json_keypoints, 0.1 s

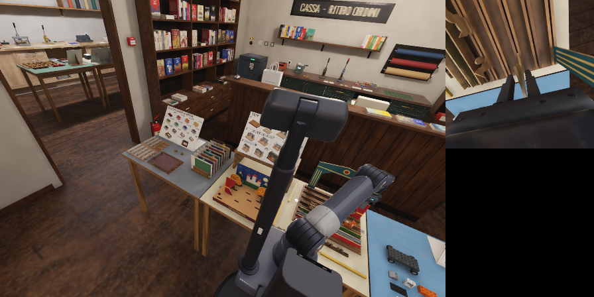R 611 -310 121, 0 1 -100, 100 -3 0, 24. Base. Camera -453 137 972, 73 36 -58, 49 -87 9
{"arm": {"points": [611.6, -311.0, 240.9, 589.4, -309.6, 120.9, 633.5, -311.1, 120.8]}, "base": [0.0, 0.0, 0.000]}

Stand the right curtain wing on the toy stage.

{"arm": {"points": [611.8, -311.6, 240.9, 601.5, -310.5, 121.0, 621.6, -311.2, 120.9]}}
